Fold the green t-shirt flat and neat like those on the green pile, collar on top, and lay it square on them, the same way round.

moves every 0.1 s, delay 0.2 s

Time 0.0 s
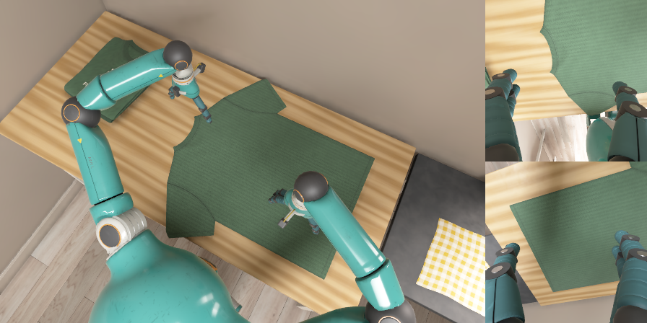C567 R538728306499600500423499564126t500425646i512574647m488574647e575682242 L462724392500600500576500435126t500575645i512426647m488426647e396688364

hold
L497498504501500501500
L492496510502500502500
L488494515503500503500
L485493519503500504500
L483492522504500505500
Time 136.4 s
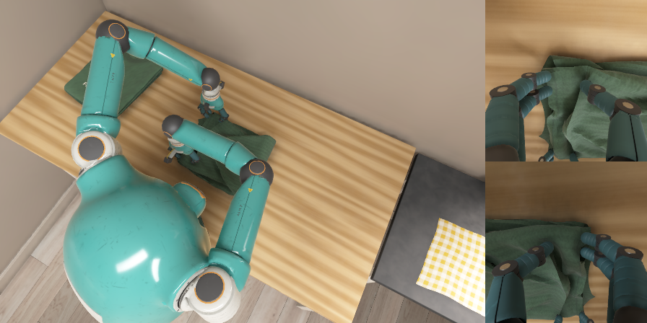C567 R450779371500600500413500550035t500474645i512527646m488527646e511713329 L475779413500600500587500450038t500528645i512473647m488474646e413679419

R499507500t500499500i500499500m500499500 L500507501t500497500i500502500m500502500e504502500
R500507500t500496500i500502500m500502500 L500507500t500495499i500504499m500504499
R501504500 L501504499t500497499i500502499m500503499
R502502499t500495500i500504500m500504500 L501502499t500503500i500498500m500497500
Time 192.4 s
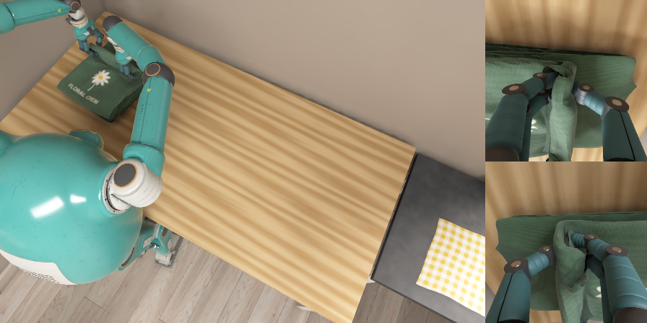C567 R396768459500600500445500417006t500489644i512512645m488511645e440700400 L354768487500600500555500583007t500511643i512486645m488488645e312685430

R505500506 L505500506
R505500507 L505500507
R505500507 L504500507
R504500506 L504500507
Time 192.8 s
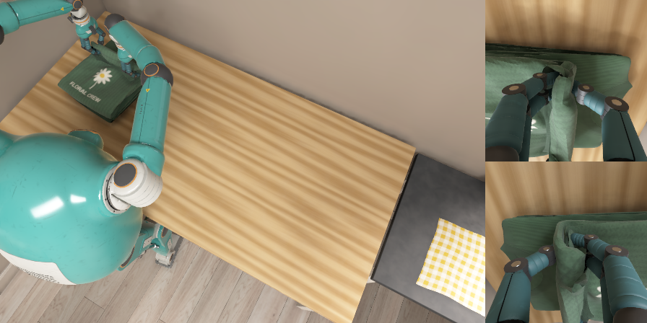C567 R398768461500600500445500417006t500489644i512512645m488511645e439701400 L356768489500600500555500583007t500511643i512486645m488488645e315686431

R504500505 L503500506
R503500503 L502500503
hold
hold
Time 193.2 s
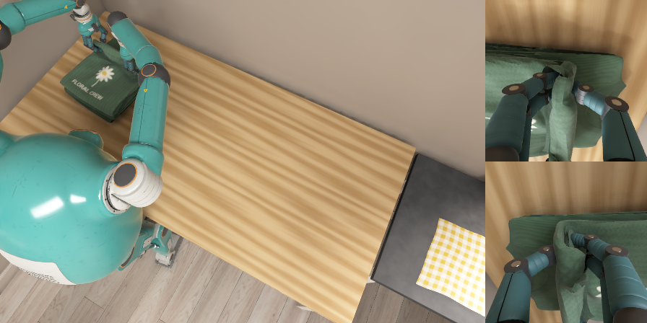C567 R399768464500600500445500417006t500489644i512512645m488511645e437701400 L358768491500600499556500583007t500511643i512486645m488488645e318688431

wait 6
R500500500t500520490i500484494m500485494 Lt500481490i500517493m500516493
Rt500517491i500486494m500487495 Lt500482491i500515494m500514494
R499500499t500512494i500490496m500491497 L499499500t500488494i500511496m500510496
Rt500500499i500500499m500501500 Lt500499500i500502500m500501500
R500499499t500492501i500506501m500507501 L499499499t500508502i500496501m500494501
R500499499t500492502i500507501m500508502 Lt500509502i500494501m500492501
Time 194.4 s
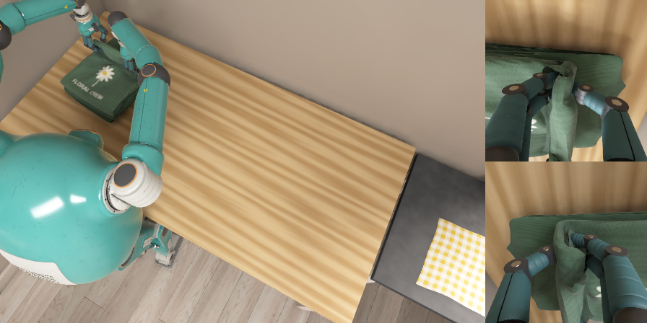C567 R399768463500600500445500417007t500488644i512512645m488512645e437701400 L357767491500600500555500583008t500512643i512486646m488487645e318688431

Rt500490501i500509501m500510501 L499499499t500510501i500492500m500491501
R499499499t500491501i500508501m500509501 Lt500508500i500494500
Rt500490500i500508500m500510500 L500499499t500508500i500492500m500495500
Rt500496500i500504500m500509500 Lt500504500i500492500m500496500
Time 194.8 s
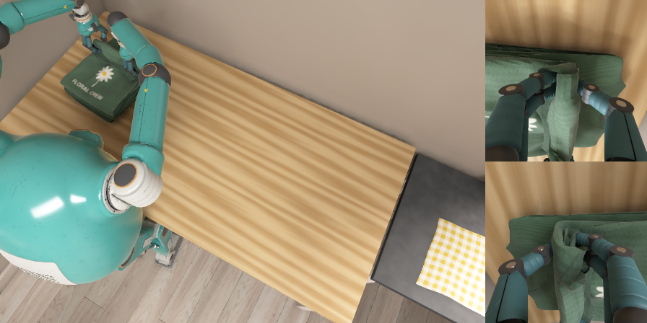C567 R399767463500600500445500417026t500478646i512521647m488520646e438701400 L357767491500600500555500583027t500523646i512479647m488479646e317687431

R499500499t500498500i500503500m500508500 L500499499t500503500i500491500m500496500
R499499499t500497500i500504500m500505500 Lt500503500i500495500m500495500
Rm500501500 L499499499t500503500i500498500m500495500
R500499499t500496500i500505500m500501500 Lt500504500i500499500m500495500
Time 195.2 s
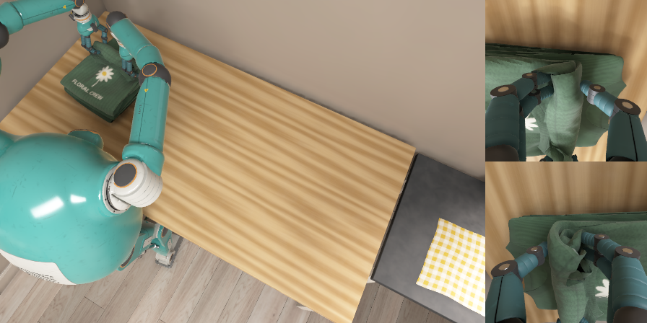C567 R399767463500600500445500417040t500471646i512527647m488530646e438701400 L357767490500600500555500583039t500528646i512470647m488474647e317687431

Rt500496500i500504500m500502500 L499499499t500504500i500498500m500495500
R499500499t500496500i500504500m500503500 Lt500504500i500497500m500496500
R499499499t500496500i500505500m500504500 L499499499t500505500i500495500m500495500
R499499499t500497500m500504500 Li500496500
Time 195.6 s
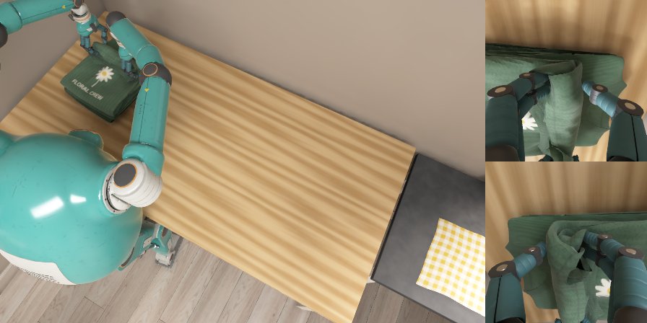C567 R399767462500600500445500417048t500467646i512532647m488532646e438700400 L357767490500600500555500583047t500533646i512468647m488468647e316686431

Rt500495500i500505500m500505500 Lt500505500i500495500m500495500
R499500499 L500500499
Rt500494500i500506500m500506500 L500499499t500506500i500494500m500494500
R499499499t500497500i500504500m500504500 L499499499t500504500i500496500m500496500
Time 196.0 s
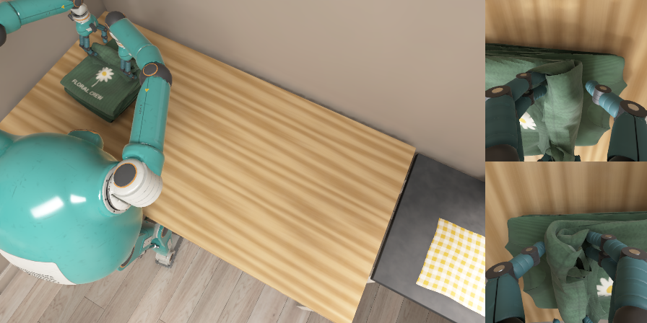C567 R398766462500600500445500417057t500462646i512536647m488536646e438700400 L356766490500600500555500583057t500538646i512464647m488464647e316686431

Rt500494500i500506500m500506500 L499499499t500506500i500494500m500494500
R500499499t500496500i500504500m500504500 L499500499t500503500m500496500
R500499499t500494500i500506500m500506500 L500499499t500506500i500493500m500494500
R499499499i500504500m500504500 L500499499t500503500i500496500m500496500
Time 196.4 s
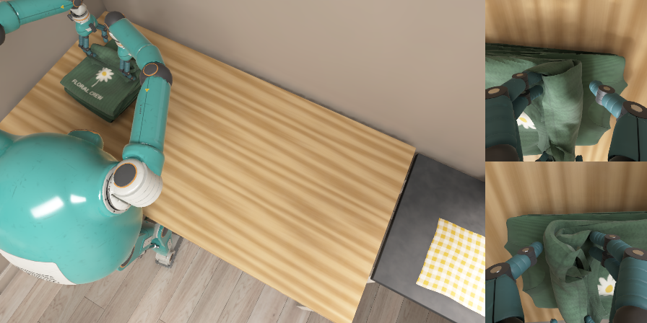C567 R398766462500600500445500417068t500457646i512542647m488542646e439700400 L356766489500600500555500583068t500543646i512459647m488458647e315686431

Rt500494500i500506500m500506500 L499499499t500506500i500494500m500494500
R499500499t500496500m500504500 L499500499t500504500m500496500
Rt500494500i500506500m500506500 L499500499t500506500i500493500m500494500
R500499499t500497500i500504500m500503500 Lt500503500m500497500
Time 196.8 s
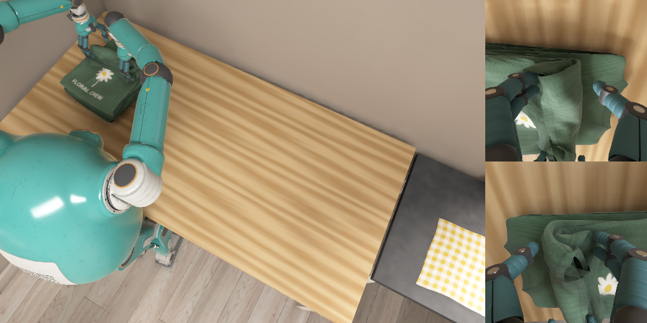C567 R398766461500600500445500417079t500451646i512547647m488547647e439700400 L356766489500600500555500583078t500548646i512453647m488453647e314685430

R500499499t500494500i500506500m500506500 L499499499t500506500i500491500m500494500
R499499499t500498500i500503500m500503500 Lt500503500i500494500m500497500
Rt500494500i500506500m500506500 L499499499t500506500i500490500m500494500
R500499499 Li500492499
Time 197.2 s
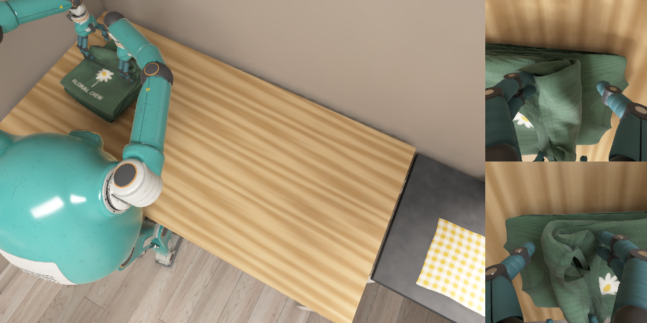C567 R398765461500600500445500417090t500446646i512553647m488553647e439699400 L356765489500600500555500583090t500554646i512446647m488447647e314685430

Rm500504500
R500500500
hold
Li500500499
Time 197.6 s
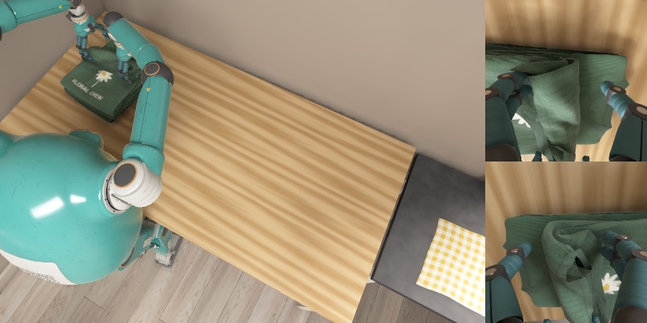C567 R397765460500600500445500417099t500441646i512558647m488558647e440699400 L356765488500600500555500583101t500558646i512438646m488443647e314685430

Li500501500
Li500501500
Li500502501
hold
hold
Li500501500
Li500501500
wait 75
R500496500 L500496499
R500492500 L500492499
R500489500e501491499 L500489500
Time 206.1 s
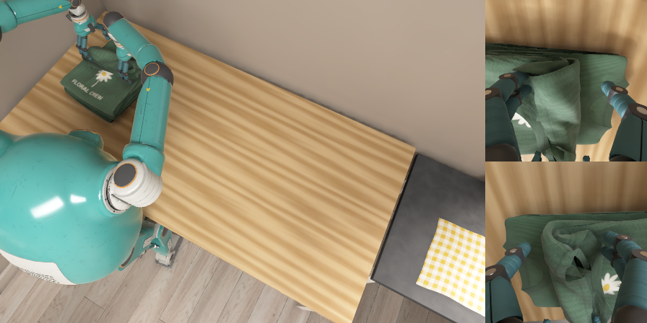C567 R397765460501600500445500417100t500441646i512558647m488558647e440699400 L356765488500600500555500583100t500559646i512442647m488443647e313684430

R500490500e501491500 L500490500
R499491500e501493499 L500491499
R497493498t500502500i500498500m500498500 L500493497
R495493497503500499500t500505500 L499493495503500499500t500496500i500503500m500502500
